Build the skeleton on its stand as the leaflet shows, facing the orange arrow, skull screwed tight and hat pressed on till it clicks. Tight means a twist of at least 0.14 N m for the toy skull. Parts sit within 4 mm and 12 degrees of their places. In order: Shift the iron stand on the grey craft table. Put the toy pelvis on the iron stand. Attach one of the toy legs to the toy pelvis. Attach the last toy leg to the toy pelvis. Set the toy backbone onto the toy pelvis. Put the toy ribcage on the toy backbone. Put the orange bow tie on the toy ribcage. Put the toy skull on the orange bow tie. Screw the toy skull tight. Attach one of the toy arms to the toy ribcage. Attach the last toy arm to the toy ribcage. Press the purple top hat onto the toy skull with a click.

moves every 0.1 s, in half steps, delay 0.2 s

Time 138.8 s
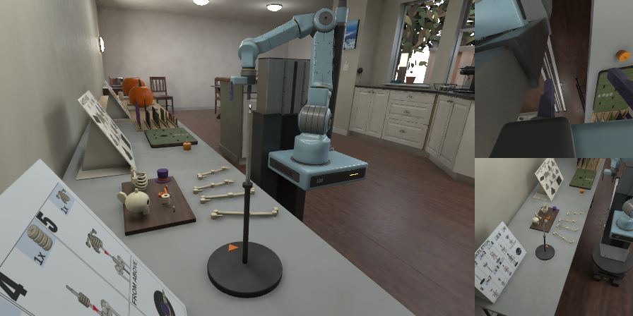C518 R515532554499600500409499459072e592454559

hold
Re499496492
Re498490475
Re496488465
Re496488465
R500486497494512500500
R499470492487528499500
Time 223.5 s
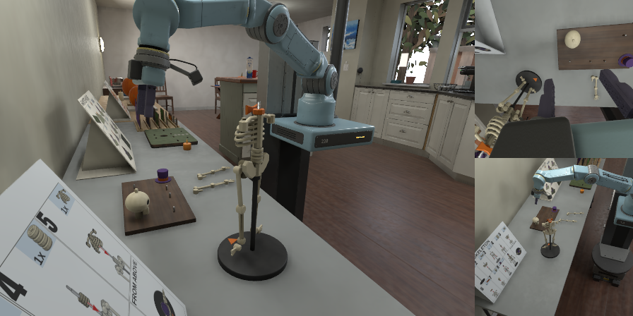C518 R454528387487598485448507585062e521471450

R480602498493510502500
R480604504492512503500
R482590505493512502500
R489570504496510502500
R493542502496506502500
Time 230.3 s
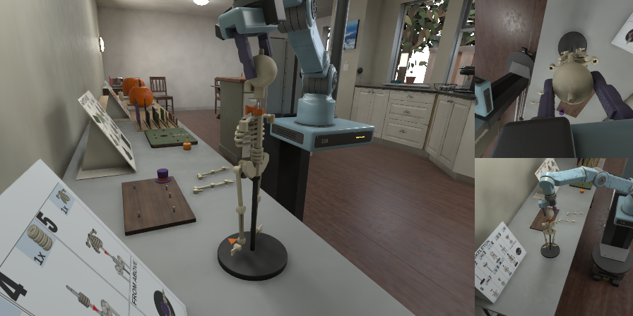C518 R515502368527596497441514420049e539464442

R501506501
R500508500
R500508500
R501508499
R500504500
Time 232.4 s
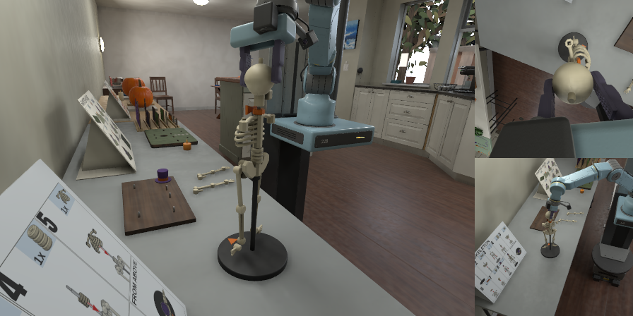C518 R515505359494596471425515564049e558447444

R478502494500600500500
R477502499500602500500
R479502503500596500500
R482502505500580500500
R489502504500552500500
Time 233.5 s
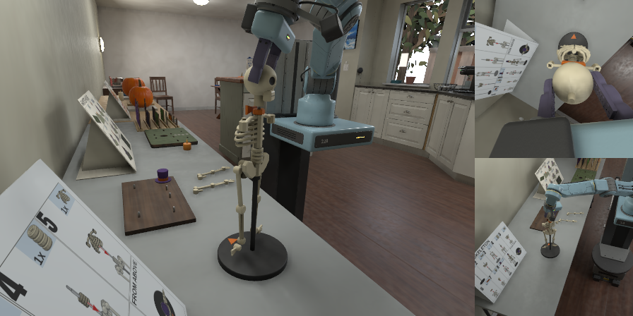C518 R508505358472596496538515591049e561467431

hold
R500500500
R495498493504500498500
R498498490504490496500
R506502490501460490500
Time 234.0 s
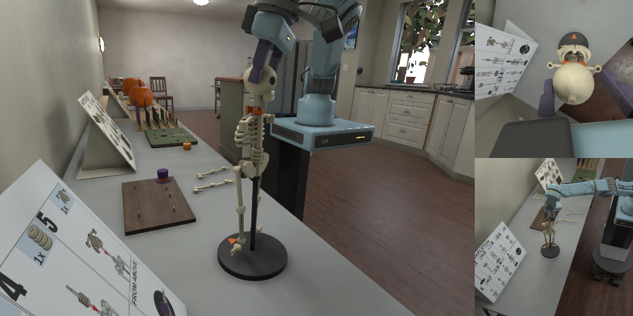C518 R508505358472596495538516591063e561467431

R519496493498430485500
R527498497499412483500
R526502501500406484500
R527500505503408484500
R523498510506412487500
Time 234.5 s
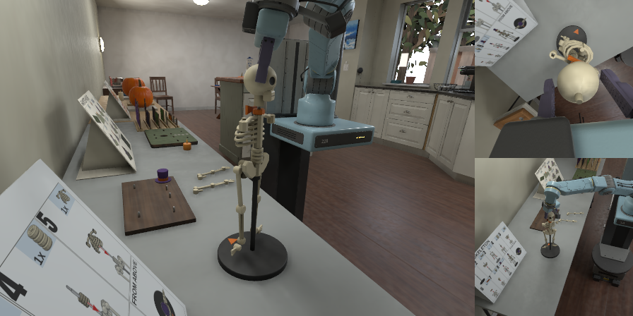C518 R511505356485598487494512599063e558464433

R518500513508414488500
R518500516507412493500
R512500519505414494500
R513500522505410497500
R507502525503406500500
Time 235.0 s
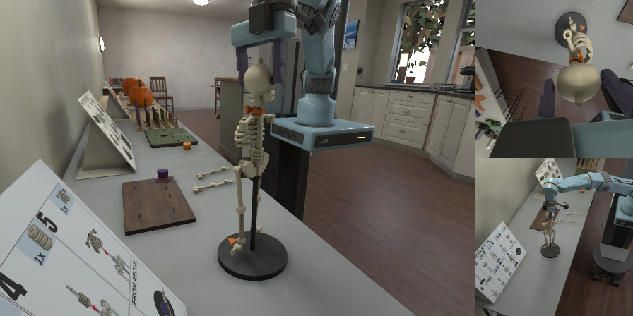C518 R517505359509599491418512556063e550465435

R504500525500404500500
R500498527500404500500
R493500526500404500500
R489500525500402500500
R486500522500404500500
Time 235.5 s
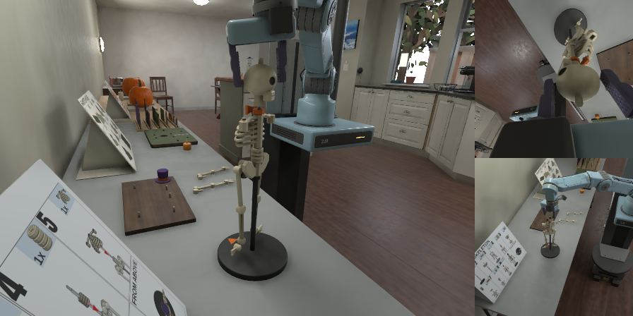C518 R519505366512599503405512472063e549463437

R484500518500410500500
R482500514500418500500
R483500504500444500500
R490500494500476500460
R497502492500496500460
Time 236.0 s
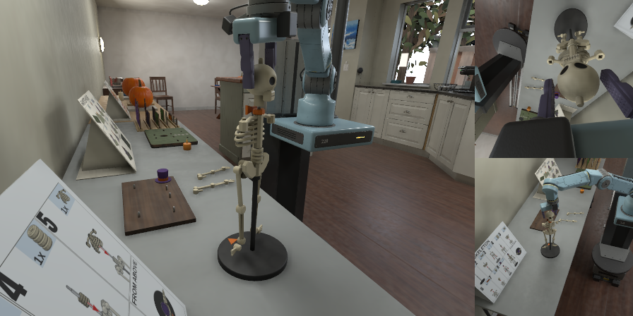C518 R515505370506599510451512413063e547462438

R500502497500502500460
R501500499500502500460
R500500500500500500490
R501500501500500500490
R501500501500502500490
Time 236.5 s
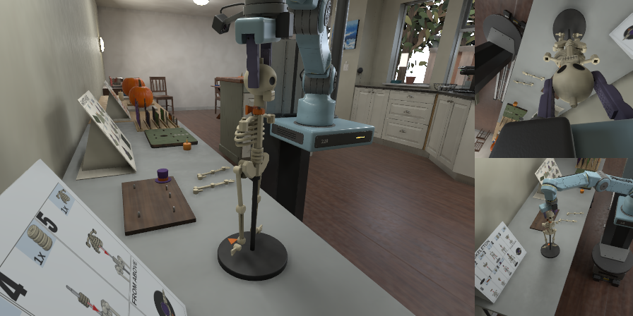C518 R513505369505599511460512409049e546466437

R505500497500524500500
R511500494500554500500
R515500489500578500500e512504492
R515500486500590500500e518502489
R513500482500596500500
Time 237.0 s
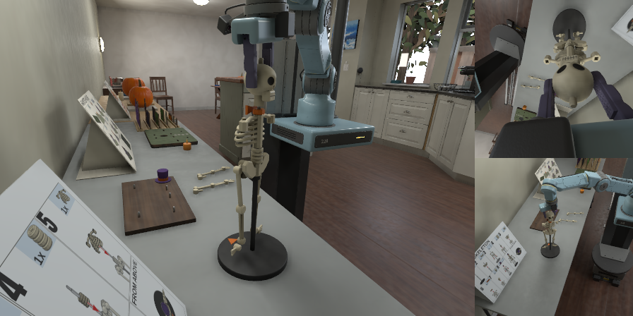C518 R514505369507599510444512418049e546466437

R509500481500596500500
R504500480500596500500
R500500479500596500500
R497500479500596500500
R494500479500596500500
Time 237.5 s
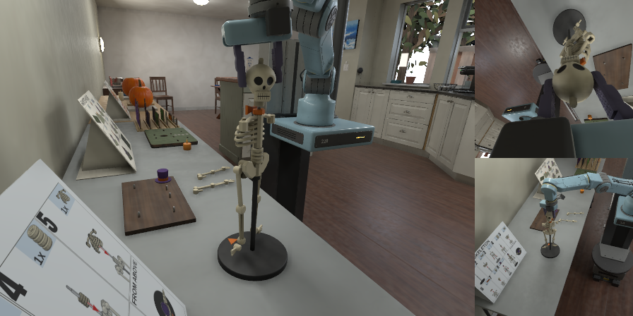C518 R517505364512599500401512491049e549466435

R490500481500594500500
R486500482500594500500
R484500485500596500500
R481500488500596500500
R478500491500598500500
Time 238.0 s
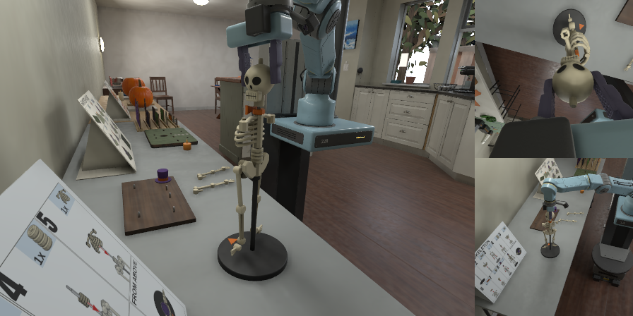C518 R515505358507599489438513578049e551467434

R477500496500600500500
R476500500500600500500
R478500504500602500500
R478500510500602500500
R481500512500602500500
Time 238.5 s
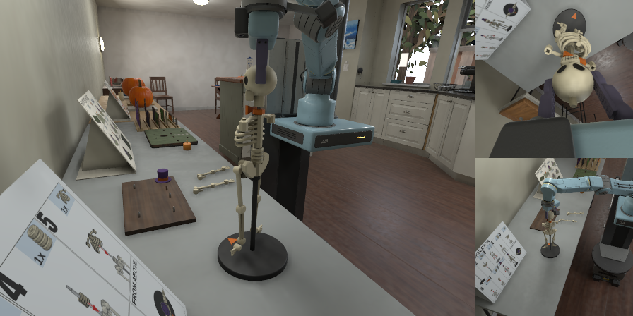C518 R510506357497599487516513598049e552468433

R483500517500604500500
R486500519499606499500
R490500523500610500500
R494498524500612500500e509514492
R500498524500610500500e508514494
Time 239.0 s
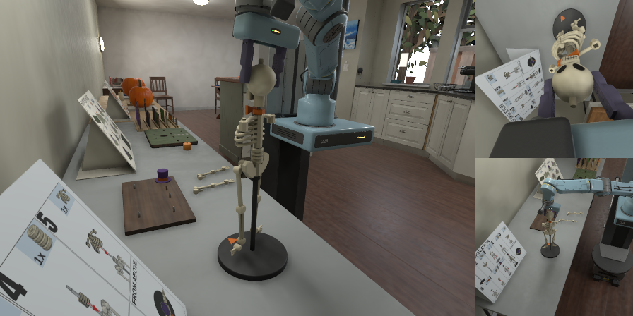C518 R505506361488599496594513531049e554471431

R506500524500608500500
R510498522500610500500
R514498520500610500500
R516498515500600500500
R516498509500584500500
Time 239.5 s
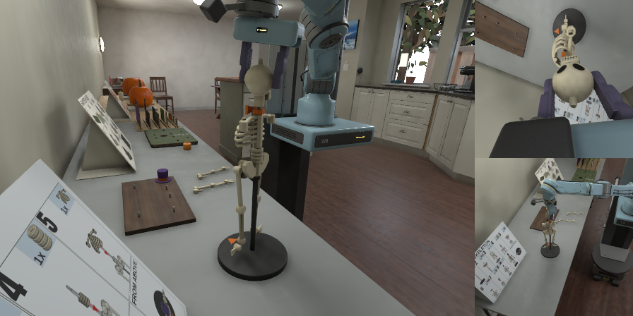C518 R506506368490599508574513434049e555474430

R512498505500556500500
R506500502499522501500
hold
R500498500500500500500
hold
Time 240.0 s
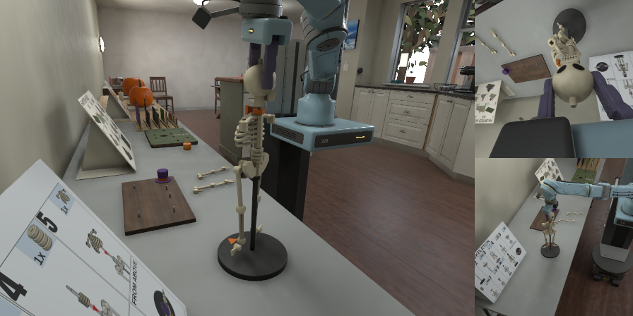C518 R509506370496599512530513406049e556474429

hold
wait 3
R500496500
hold
hold
R501496501500500500513
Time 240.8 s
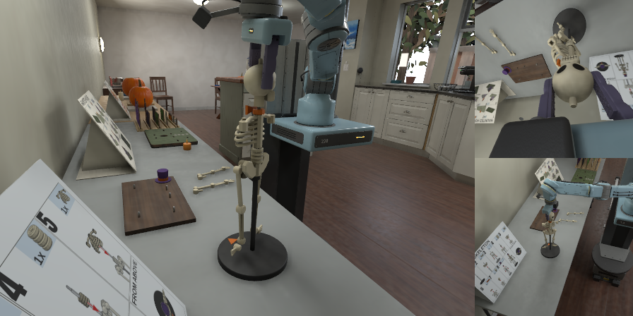C518 R509506369496599512530513406049e555474429

hold
hold
hold
hold
R498500506
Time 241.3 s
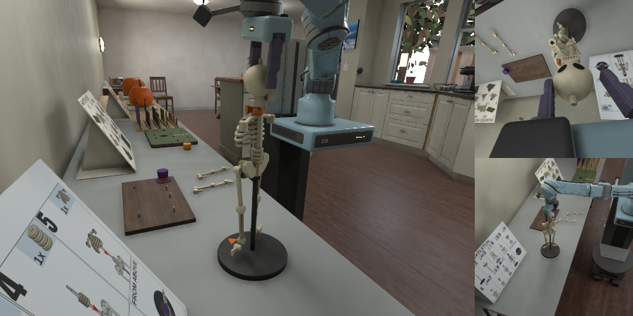C518 R509505370496599512530513406062e556474430

R495500509500490500500
R489500504500462500500
R484500494500434500500
R478500486500410500500
R480500480500398500500
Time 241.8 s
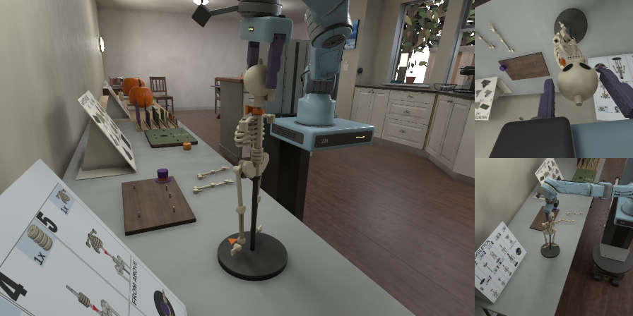C518 R507505370493599511548513413062e557472430

R484500475500394500500
R489500474500396500500
R494498471500394500500
R501500472500398500500
R506500476500410500500
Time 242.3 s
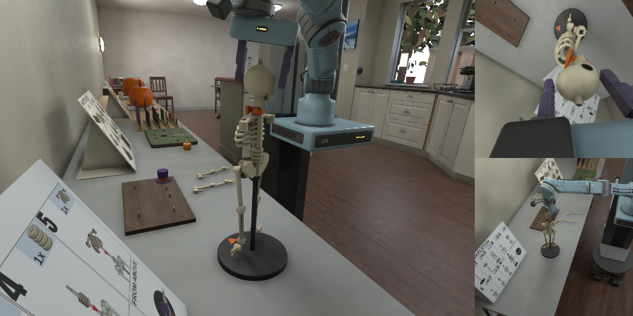C518 R504505365487599502597513480062e553472431

R507498483500430500500
R507500493500464500500
R507502501500490500460
R507500501500498500460
R501500501500500500460
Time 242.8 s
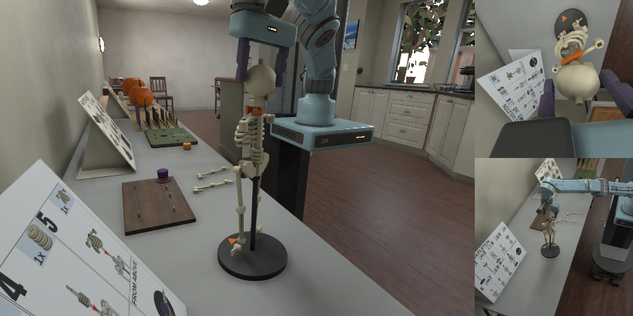C518 R504505360488599493586513549062e550472432

R499500501500502500490
R499500501500502500490
R499500501500500500490
R497500503500510500500
R495500509500540500500
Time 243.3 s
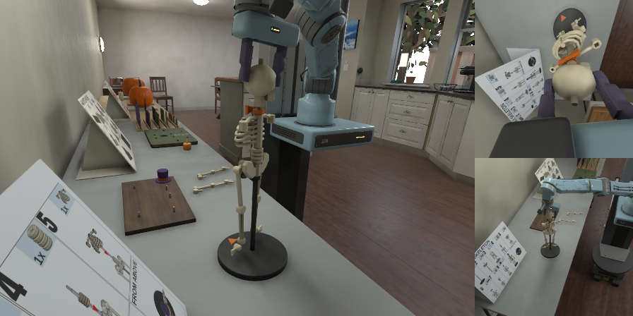C518 R505505360489599493586513549052e553470432

R494500516500570500500
R496500523500594500500
R499500526500606500500
R504500525500608500500e510512495
R510500525500610500500e512512492
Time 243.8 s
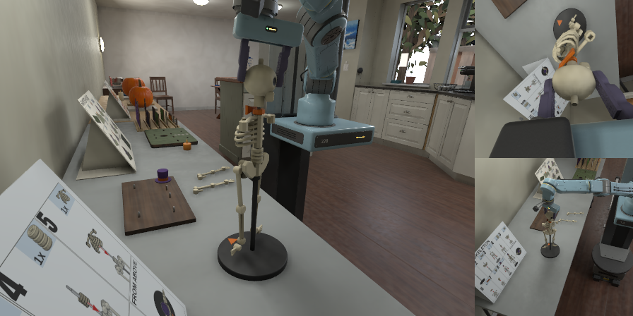C518 R504505363487599499599513504052e554471431

R515500522500612500500e510510495
R518502519500608500500
R519500512500592500500
R517500507500572500500
R510502504499538499500
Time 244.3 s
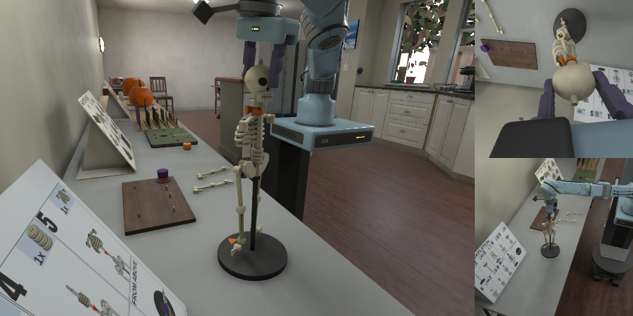C518 R507505369493599511554513417052e556474430

hold
R500502500500500500500
hold
hold
R500500500500498500511
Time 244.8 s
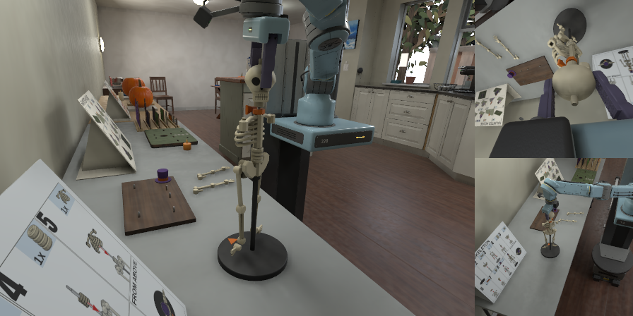C518 R510505370497599512523513403052e556474429

hold
hold
hold
R501500501
R500500506500500500500
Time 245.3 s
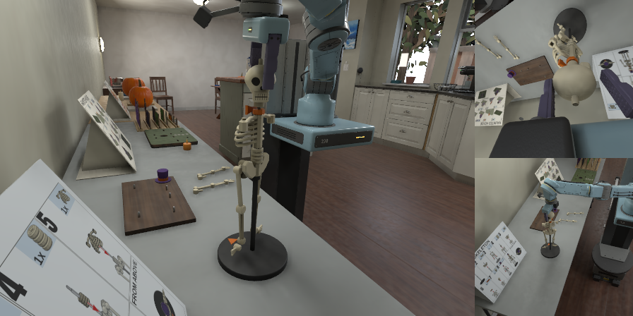C518 R510505370496599512523513404063e556474429

R496500507500492500500
R487498502500462500500
R481498494500430500500
R478500486500406500500
R479502479500394500500
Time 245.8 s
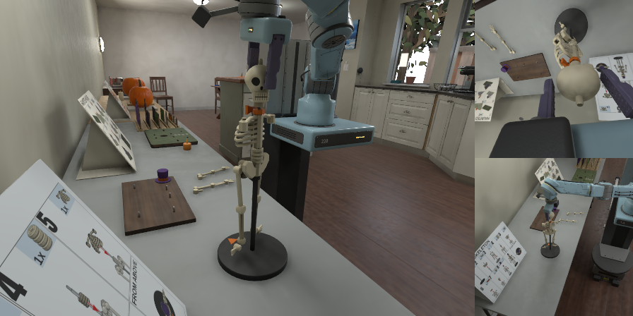C518 R508505371494599511541513410063e558473429

R482500476500390500500
R489498474500390500500
R494498471500390500500
R500500470500392500500
R504502474500406500500
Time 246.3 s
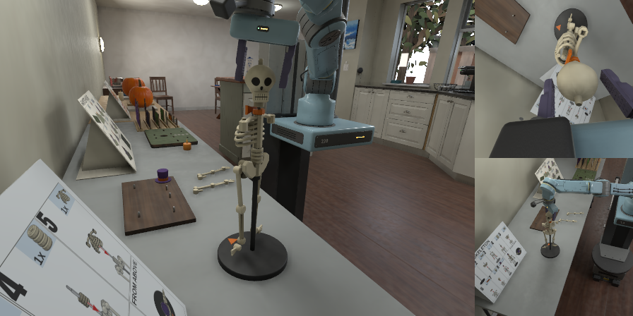C518 R504505365487599501598513487063e554472431

R509500481500426500500
R508500494500462500500
R509502502500490500460
R509500502500500500460
R501500501500502500460
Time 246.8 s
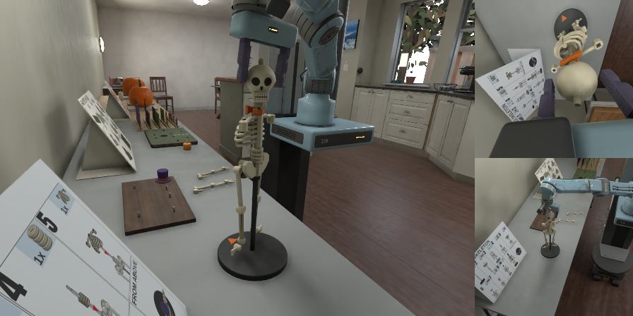C518 R505505360488599493586513549062e553470432

R501500501500502500460
R500500500500500500490
R500500500500500500490
R499500501500510500490
R498500509500540500500
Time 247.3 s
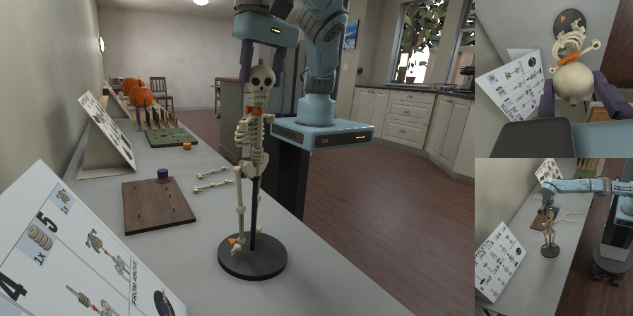C518 R505505360488599493586514549051e554470432

R497500516500570500500
R497500521499592499500
R500500524499606499500
R506500524500612500500
R511500523501612499500
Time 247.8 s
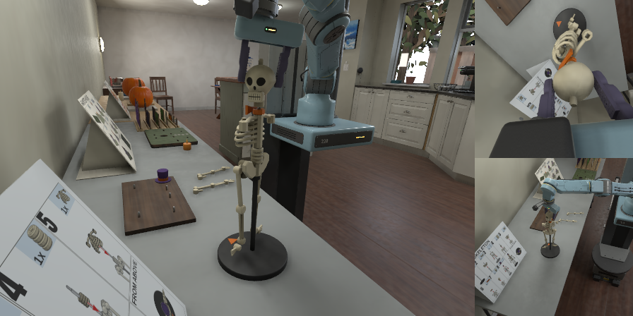C518 R505505364487599500599513494051e555470431

R515500522500612500500e505514491
R518500516500606500500
R516500512499592499500
R515500508499572499500
R509500502500540500500
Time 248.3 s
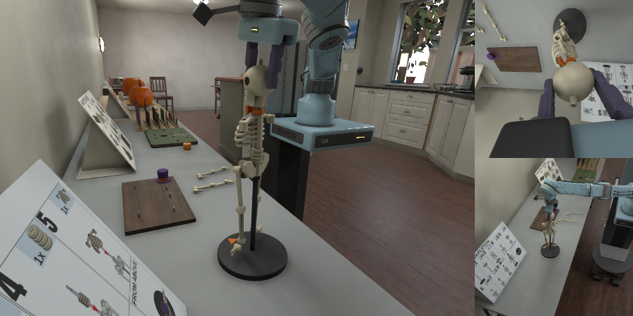C518 R509506370494599512539513409051e556474430

hold
hold
R500500500500498500512
hold
hold
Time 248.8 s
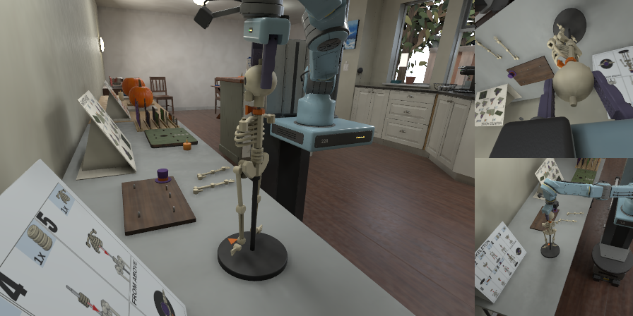C518 R510506370496599512522513403051e556474429

R500500500
hold
R499500504
R498498509
R493498505500478500500
